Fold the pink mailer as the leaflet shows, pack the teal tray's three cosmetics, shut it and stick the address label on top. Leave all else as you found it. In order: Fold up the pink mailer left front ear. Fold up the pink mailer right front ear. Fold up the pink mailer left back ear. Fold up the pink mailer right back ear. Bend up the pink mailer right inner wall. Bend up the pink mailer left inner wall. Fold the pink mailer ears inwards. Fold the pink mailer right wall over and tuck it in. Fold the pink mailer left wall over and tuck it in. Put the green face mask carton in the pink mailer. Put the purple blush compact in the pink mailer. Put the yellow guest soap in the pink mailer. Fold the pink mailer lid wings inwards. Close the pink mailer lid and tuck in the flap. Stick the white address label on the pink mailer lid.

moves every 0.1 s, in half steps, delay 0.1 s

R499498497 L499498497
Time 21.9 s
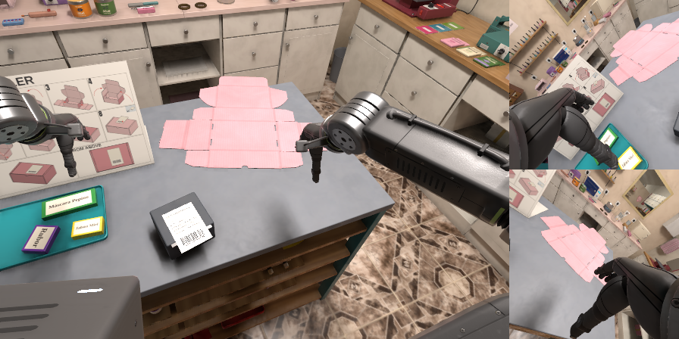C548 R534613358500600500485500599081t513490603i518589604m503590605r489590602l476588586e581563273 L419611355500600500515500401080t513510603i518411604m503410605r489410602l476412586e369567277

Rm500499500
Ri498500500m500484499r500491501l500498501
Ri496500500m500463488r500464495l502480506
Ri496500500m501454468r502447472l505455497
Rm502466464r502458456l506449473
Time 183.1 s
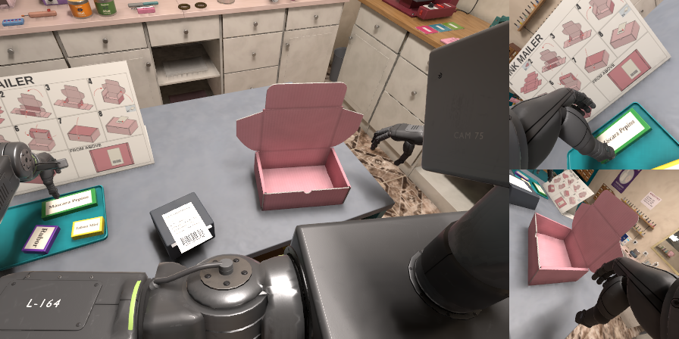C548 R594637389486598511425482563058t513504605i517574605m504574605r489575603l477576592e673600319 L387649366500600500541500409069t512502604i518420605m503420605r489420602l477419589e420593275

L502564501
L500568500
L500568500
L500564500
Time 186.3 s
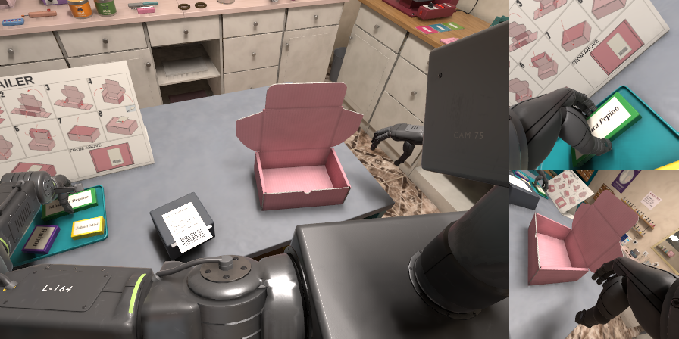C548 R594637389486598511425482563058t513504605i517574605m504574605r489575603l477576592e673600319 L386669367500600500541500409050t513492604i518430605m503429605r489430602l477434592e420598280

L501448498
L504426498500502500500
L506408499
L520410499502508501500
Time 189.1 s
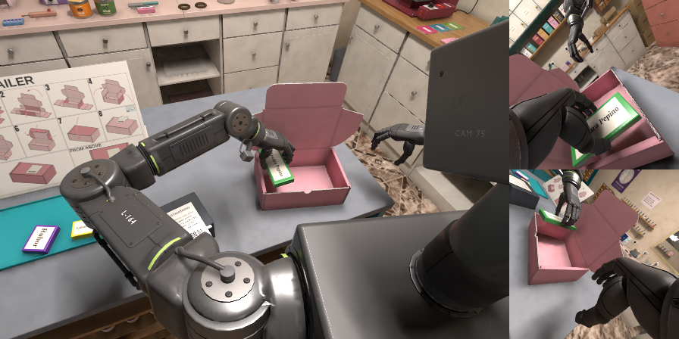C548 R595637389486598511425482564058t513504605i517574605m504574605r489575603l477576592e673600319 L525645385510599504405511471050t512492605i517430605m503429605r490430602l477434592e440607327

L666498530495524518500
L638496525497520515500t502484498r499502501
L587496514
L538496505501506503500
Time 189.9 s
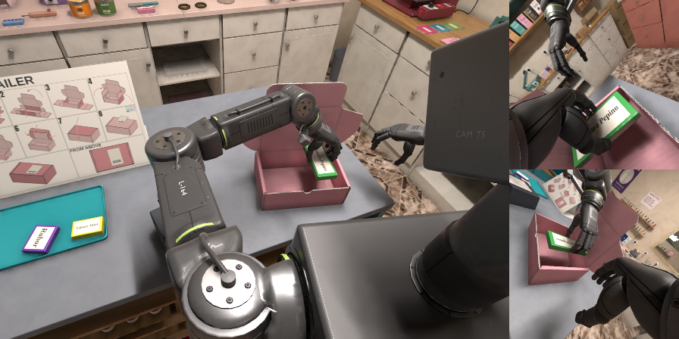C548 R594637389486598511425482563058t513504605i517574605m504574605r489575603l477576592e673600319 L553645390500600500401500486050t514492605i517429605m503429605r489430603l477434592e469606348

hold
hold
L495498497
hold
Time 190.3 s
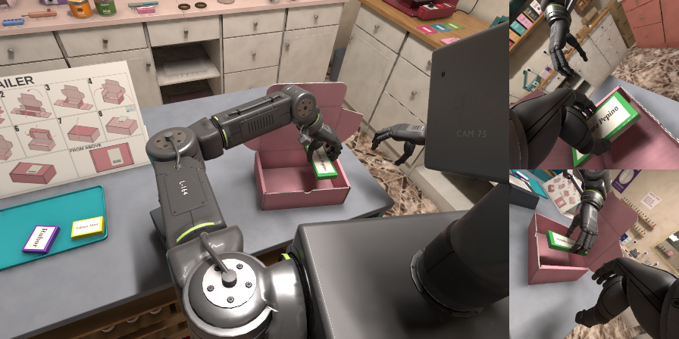C548 R595637389486598511425482564058t513504605i517574605m504574605r489575603l477576592e673600319 L553645391500600500401500486050t513492605i517430605m503429605r489430603l477434592e469606348

hold
hold
L498522496
L498544496e502518497
L498564496e503526495
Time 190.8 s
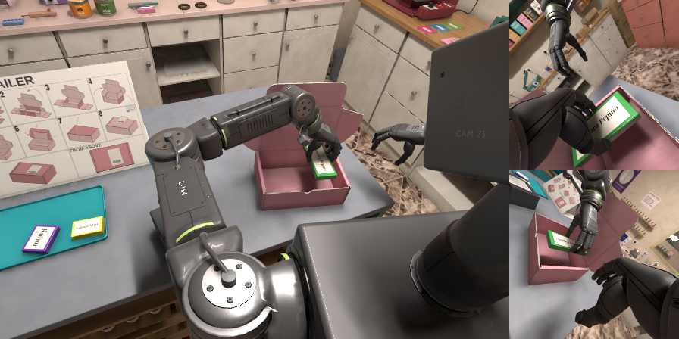C548 R595637389486598511425482563058t513504605i517574605m504574605r489575603l477576592e673600319 L553646390500600500401500486050t513492604i517430605m503429605r489430603l477434592e468606348

L498572499
L499574497
L499574497
L498568496
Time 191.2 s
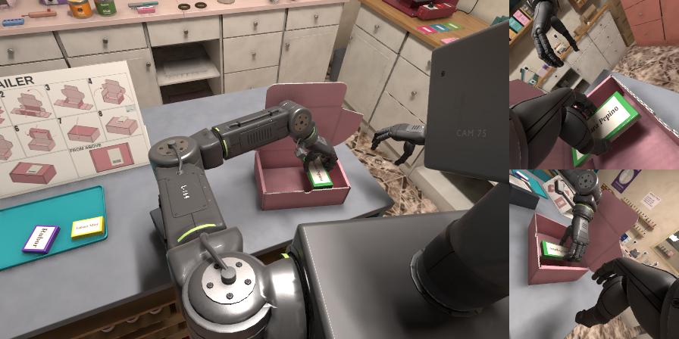C548 R595637389486598511425482563058t513504605i517574605m504574605r489575603l477576592e673600319 L553657390500600499401500485050t513492604i517430605m503429605r489430603l477434592e469611347

L498558496
L498546496
L499534497
L499520497
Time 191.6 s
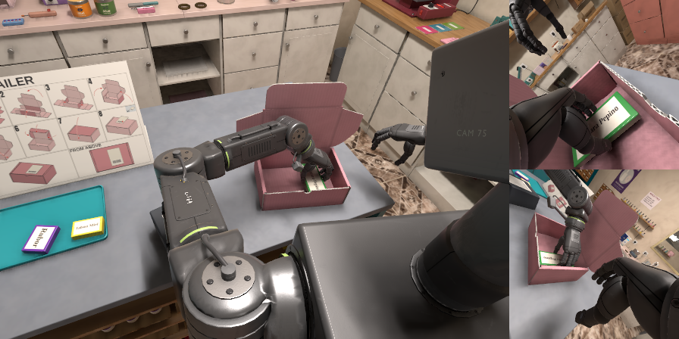C548 R595637389486598511425482563058t513504605i517574605m504574605r489575603l477576592e673600319 L553667390500600499401500486050t513492604i517430605m503429605r489430603l477434592e470616345

hold
L497502498
Lt499483498m501504500
hold
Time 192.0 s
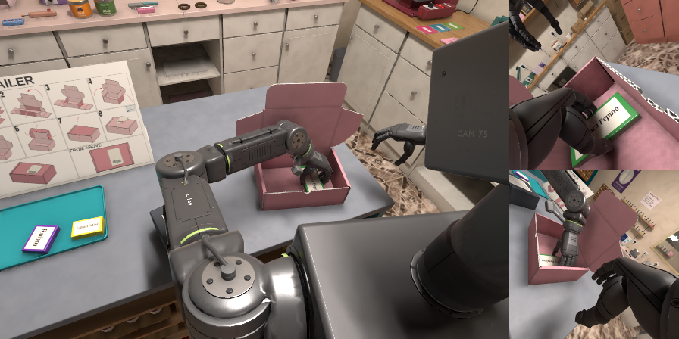C548 R595637388486598511425482563058t513504605i517574605m504574605r489575603l477576592e673600319 L553670390500600500401500486050t513493604i517430605m503429605r489430603l477434592e471618345

hold
L498504499t500492500i500505500m500502500r500501500
Lt501500500i500501500m499500500r500501500
Lt500501500i500499500m500499500r500499500l500499500
L498498499t500501500i500498500m500498500r500498500l500498500
L497468498t500501500i500498500m500497500r500497500l500497500
L497434498t500502500i500497500m500497500r500497500l500496500e490462510
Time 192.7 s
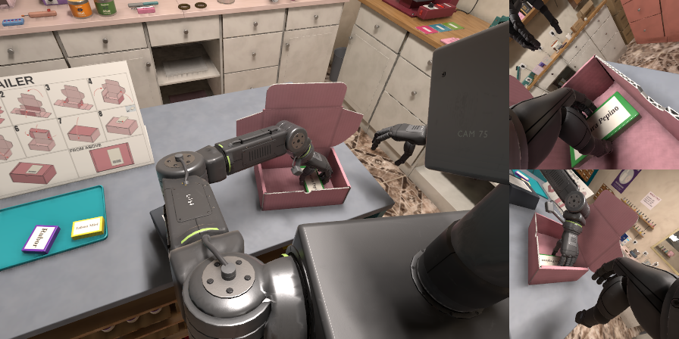C548 R595637389486598511425482563058t513504605i517574605m504574605r489575603l477576592e673600319 L553670390500600500401500486054t513495604i518428605m503428605r489429603l477433592e471618345

L497410498t500504500i500495500m500496500r500495500l500491499
L493402495500498500500i500496500l500491499
L480408491500494500500t500502500i500498500
L457422485500490500500
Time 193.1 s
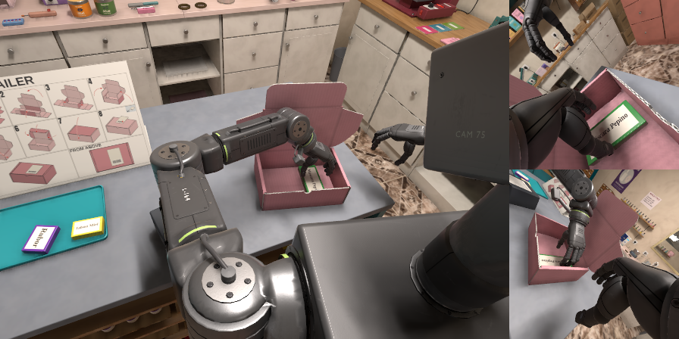C548 R595637389486598511425482563058t513504605i517574605m504574605r489575603l477576592e673600319 L553658390500600500401500485062t513498604i518424605m503424605r489424603l477424591e469611347

L424444477500482500500
L392466467500476500500r501500500
L368482459500470500500e383484424
L352492454500466500500e378486406
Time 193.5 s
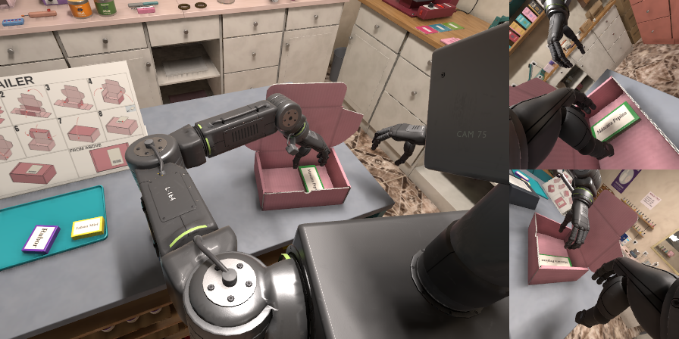C548 R595637389486598511425482563058t513504605i517574605m504574605r489575603l477576592e673600319 L543648388500600500403500477063t513499604i518423605m503423605r489423603l477422591e458606342

L344498451499464502500e381482394
L340502450497462501500
L338502449497462501500
L338502449497462501500
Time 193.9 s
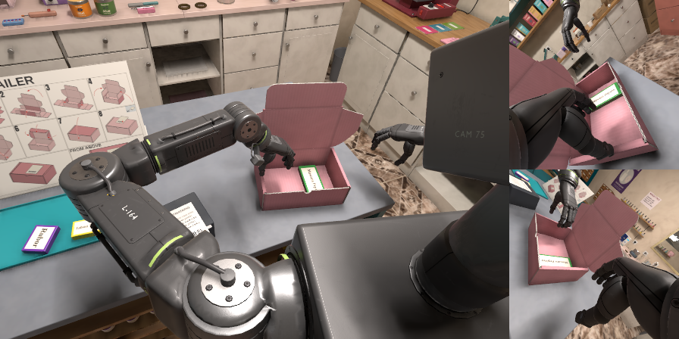C548 R595637389486598511425482563058t513504605i517574605m504574605r489575603l477576592e673600319 L518647380500600501409500458063t513499604i518423605m503423605r490423603l477422591e438604326

L338504449499462502500
L340504450499462502500
L340504450499462502500
L340502450500462500500
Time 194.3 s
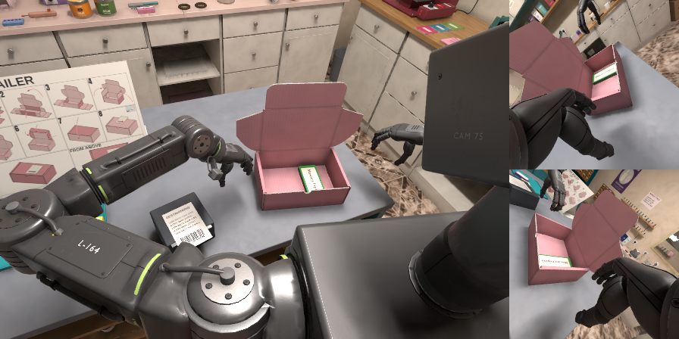C548 R594637389486598511425482563058t513504605i517574605m504574605r489575603l477576592e673600319 L492648373500600501420500440063t513499604i518423605m503423605r490423603l477422591e425601303

L340502450498462499500
L340502450499462502500
L340502450499462502500
L340502450499464502500
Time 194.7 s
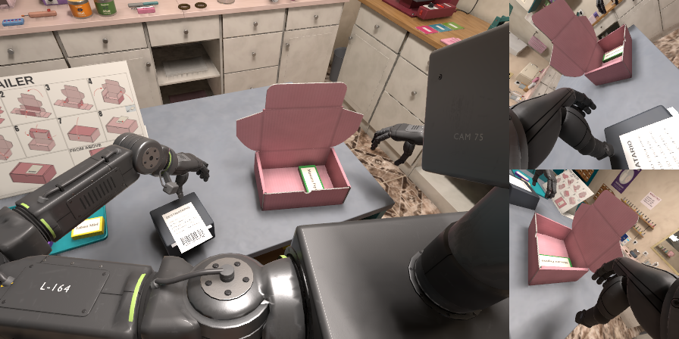C548 R594637389486598511425482563058t513504605i517574605m504574605r489575603l477576592e673600319 L466648365501600500435501424063t513499604i518423605m503423605r490423603l477422591e420595281

L340500450499462502500
L340500450499462502500
L340502450499462502500e510484436
L342500451499462502500
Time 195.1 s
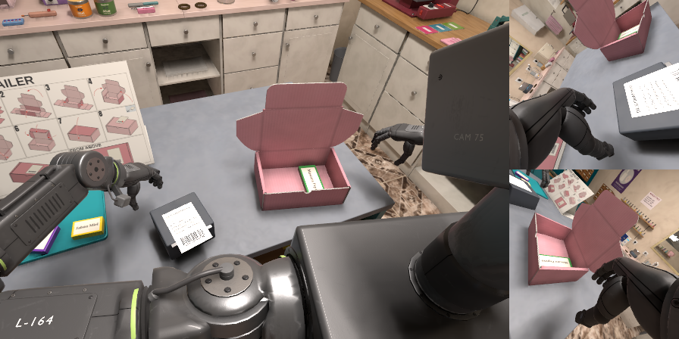C548 R594637389486598511425482563058t513504605i517574605m504574605r489575603l477576592e673600319 L440648357500600500453500412063t513499604i518423605m503423605r490423603l477422591e421589265

L342500451500462500500
L342502451500462500500
L342502451501462503500
L343502450501462503500
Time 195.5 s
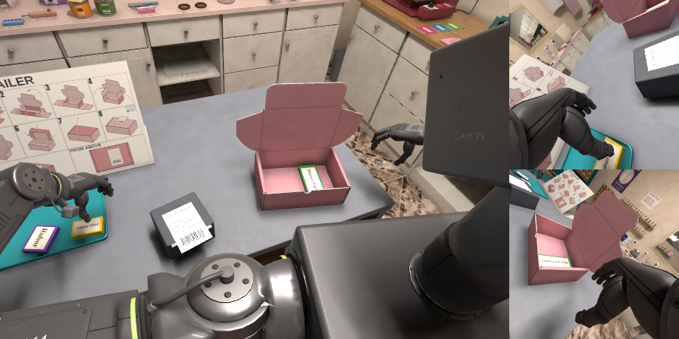C548 R594637389486598511425482563058t513504605i517574605m504574605r489575603l477576592e673600319 L414649349501600500472500404063t513499604i518423605m503423605r490423603l477422591e423587258

L343500450501462503500
L352500454499464502500
L393500468499474502500
L442500482
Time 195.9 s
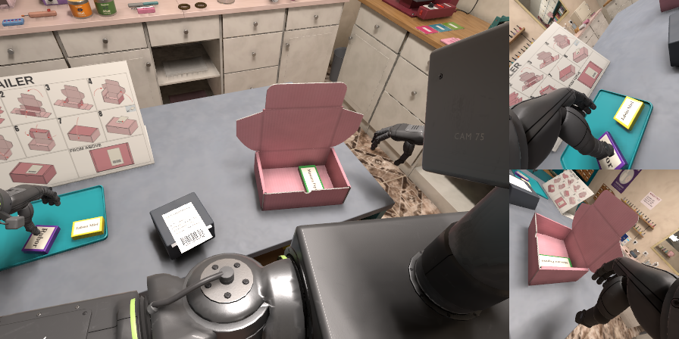C548 R594637388486598511425482563058t513504605i517574605m504574605r489575603l477576592e673600319 L386649341501600500496500400063t513499604i518423605m503423605r490423603l477422591e423588259

hold
hold
hold
hold
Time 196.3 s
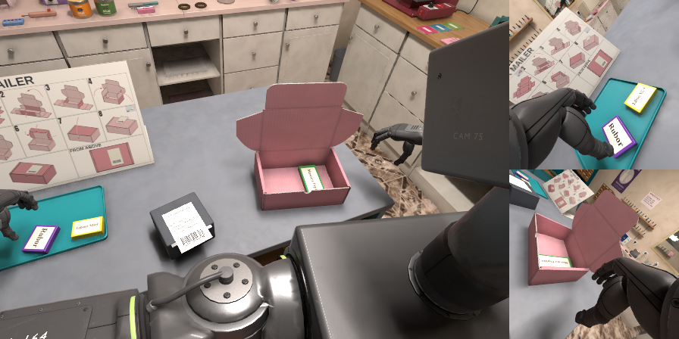C548 R594637389486598511425482563058t513504605i517574605m504574605r489575603l477576592e673600319 L381649339500600500499500400063t513499604i518423605m503423605r490423603l477422591e422588259

hold
hold
L503498499
hold
hold
L503498499
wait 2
L500518500t500505500i500494500m500494500r500494500l500495498
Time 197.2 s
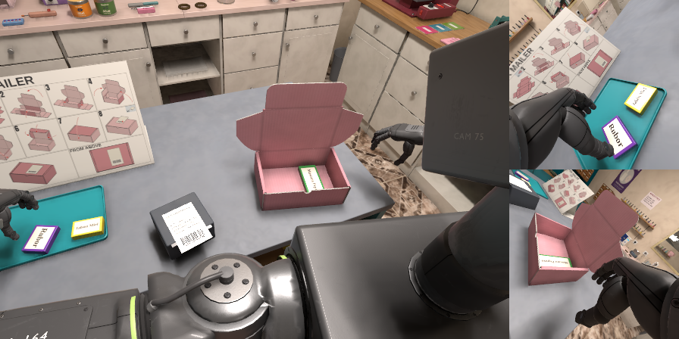C548 R594637389486598511425482563058t513504605i517574605m504574605r489575603l477576592e673600319 L381649340500600500500500400063t513499604i518423605m503423605r490423603l477422591e422588259

L499540502t500510499i500492500m500489500r500490500l500493496
L499558502m500491500l500493496
L497566501i500495500r500495499
L497566501
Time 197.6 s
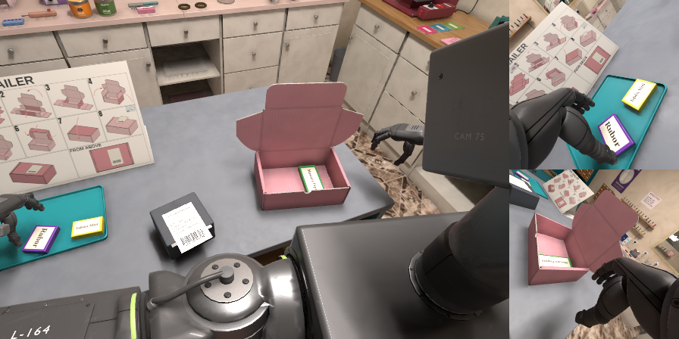C548 R594637389486598511425482563058t513504605i517574605m504574605r489575603l477576592e673600319 L381656340500600500499500400080t513508604i518415605m503413605r490414603l477417588e422589261

L498564499
L498558499
L499550497
L501532498
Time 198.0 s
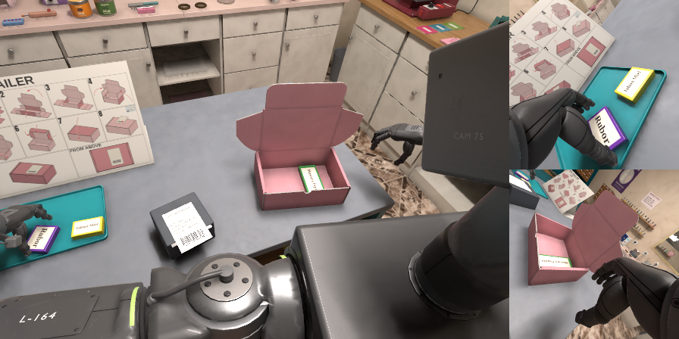C548 R594637389486598511425482563058t513504605i517574605m504574605r489575603l477576592e673600319 L380666340500600500499500400080t513508604i518415605m503413605r490412602l477417588e421592265

L501516498
hold
hold
hold
L501498498500502500500t500494501i500501500m500503500r500504500l499503502
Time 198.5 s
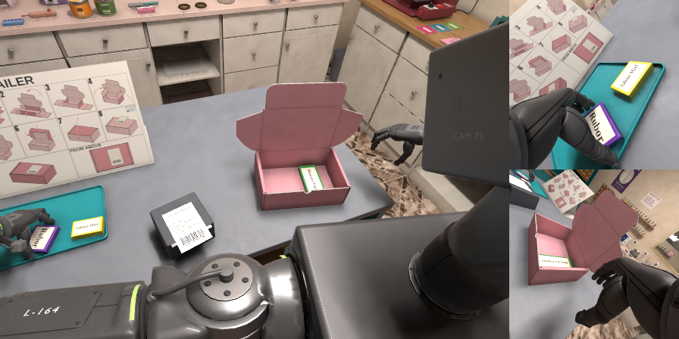C548 R594637389486598511425482563058t513504605i517574605m504574605r489575603l477576592e673600319 L380670340500600500500500400080t513508604i518415605m503413605r490412602l477417588e421593267

Lt500491501i500503500m500505500r500506500l499505502
Li500502500r500506500
Lt500494500i500499499m500505500r500506500l500502501
Lt499500500i500493498m500505500r500506500l500505502
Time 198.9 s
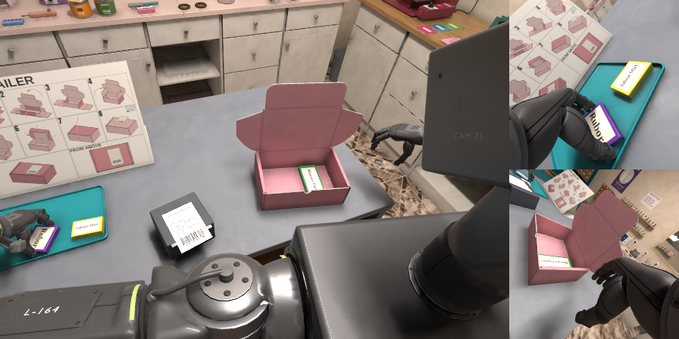C548 R594637389486598511425482563058t513504605i517574605m504574605r489575603l477576592e673600319 L380670340500600500499500400070t513501604i517420607m503418605r490419602l476421590e421593267

Lt500501500m500505500r500506500l501510502
Lm500505500r500501500l501507501
Lm500505500l500504500
Lt500496501m500499500r500500501l500498500
Lt500490501i500502501m500501500r500501500l500491499
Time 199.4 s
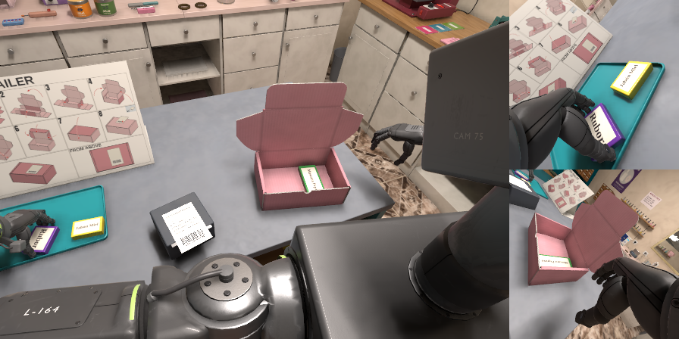C548 R594637389486598511425482563058t513504605i517574605m504574605r489575603l477576592e673600319 L380670340500600500499500400072t513503604i517415605m503423605r490422602l477430592e421593268

Lt500484501i500505501m500503500r500502500
Lt500483501i500506502m500506500
Lt499486500m500507499r500504500
Lt499486500i500504501m501509499
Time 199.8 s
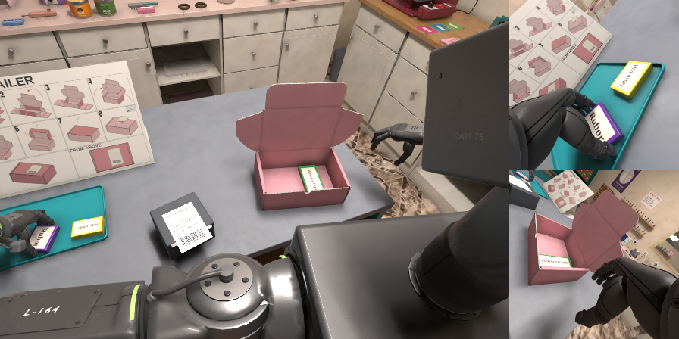C548 R594637389486598511425482563058t513504605i517574605m504574605r489575603l477576592e673600319 L380670340500600500499500400066t514499605i517419606m503421605r489421602l477422590e421593268

Lt498487500l500501500
Lt498486500r500505501
Li500502500
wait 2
L503494499r501504500
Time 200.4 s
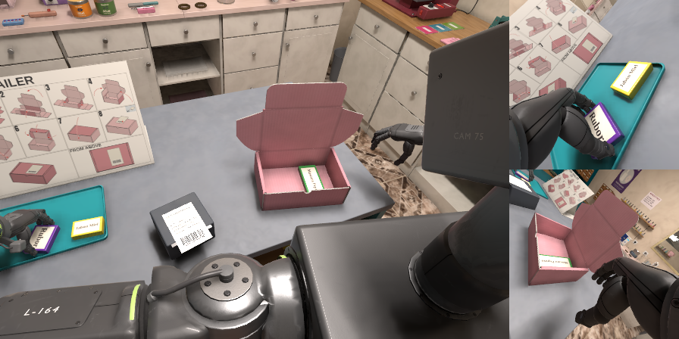C548 R594637389486598511425482563058t513504605i517574605m504574605r489575603l477576592e673600319 L380670340500600500499500400066t514499605i517420607m503421605r489422602l477423590e421593268

L503484499
L502462497
L502436497
L504416498
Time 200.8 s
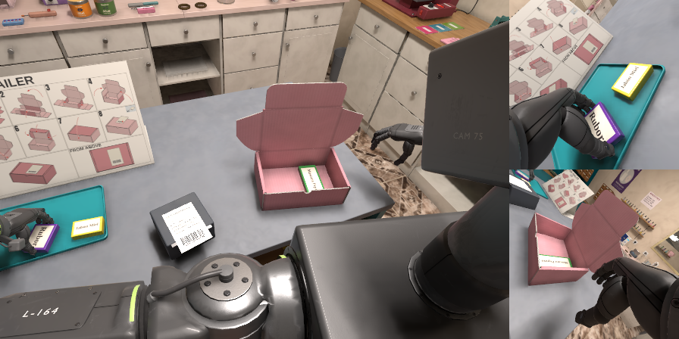C548 R594637389486598511425482563058t513504605i517574605m504574605r489575603l477576592e673600319 L380668341500600500499500400066t514499605i517420606m503421605r490422602l477423590e421592267

L512408501502502501500
L530414506500508500500
L554428513500514500500
L588450520500524500500t497486500
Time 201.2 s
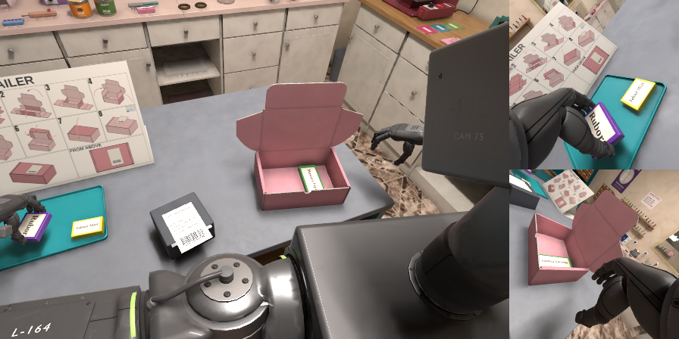C548 R594637388486598511425482563058t513504605i517574605m504574605r489575603l477576592e673600319 L382654341500600500497500400066t514499605i517420606m503421605r490422602l477423590e422589261

L617468528500532500500e505496479
L643484533500538500500
L656490538501542498500
L662494539501544498500
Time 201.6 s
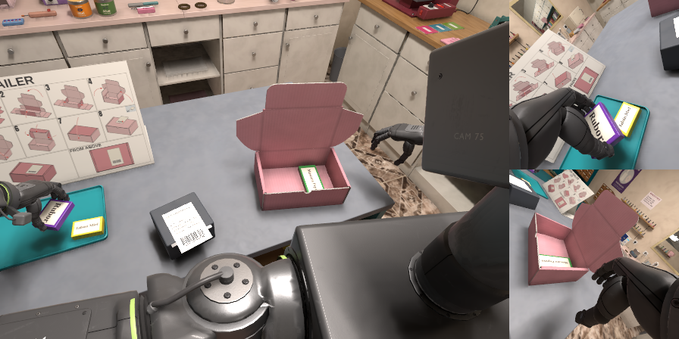C548 R594637389486598511425482563058t513504605i517574605m504574605r489575603l477576592e673600319 L398648345499600500482500402066t513499605i517420606m504421605r490422602l477423590e423588258

L664496541499544497500
L665496539499544497500
L664496538499544497500
L665496539501544498500
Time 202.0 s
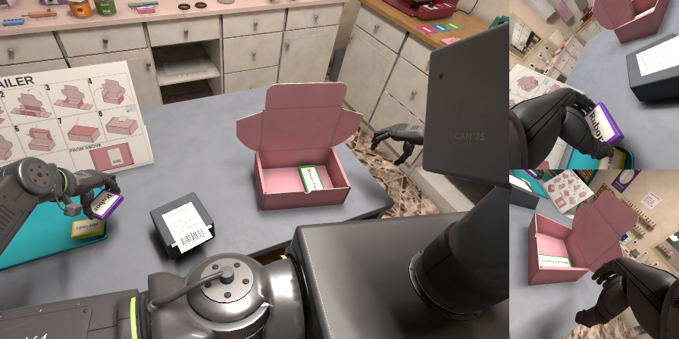C548 R594637389486598511425482563058t513504605i517574605m504574605r489575603l477576592e673600319 L424647352499600500459499409066t513499605i517420606m504421605r490422602l477423590e422588260

L665496539501544498500
L665496539501544498500
L664496541501544498500
L662496539499544497500
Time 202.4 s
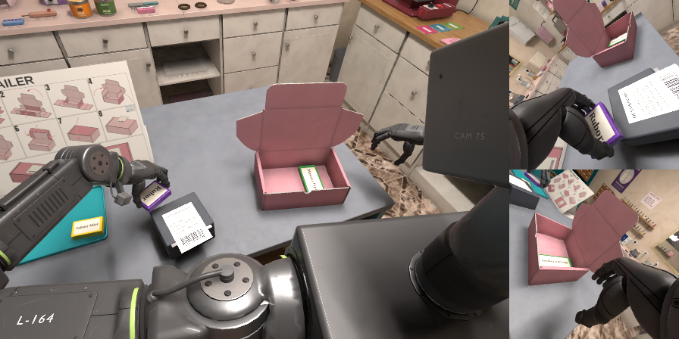C548 R594637389486598511425482563058t513504605i517574605m504574605r489575603l477576592e673600319 L450647359499600500438499422066t513499605i517420606m504421605r490422602l477423590e421591270

L662496539501544498500e506530621
L664496538501544498500e518528632
L662494537501544498500e529530637
L662494537500544500500t499486500m500508500e542530643
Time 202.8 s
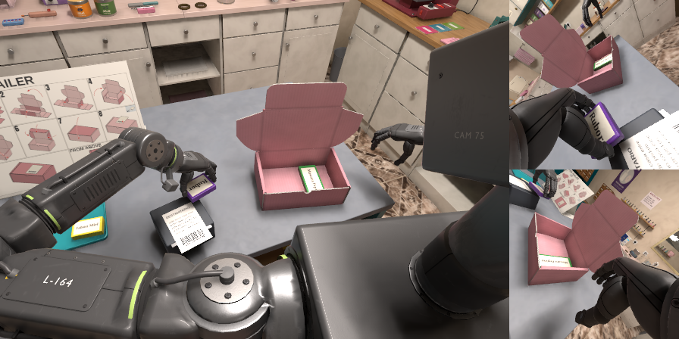C548 R594637389487598511425482563058t513504605i517574605m504574605r489575603l477576592e673600319 L477646366500600500421500439066t513499605i517420606m504421605r490422602l477423590e421596289

L662494537501544498500e557526646
L661496538501544498500
L661496538501544498500
L661496538501544498500
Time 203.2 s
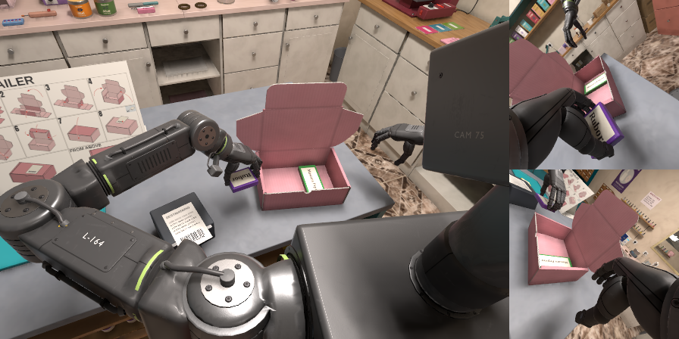C548 R594637389487598511425482564058t513504605i517574605m504574605r489575603l477576592e673600319 L503646372500600500408499461066t513499605i517420606m503421605r490422602l477423590e429601313

L655494536501540498500
L612496524501528498500
L562496512501516498500
hold
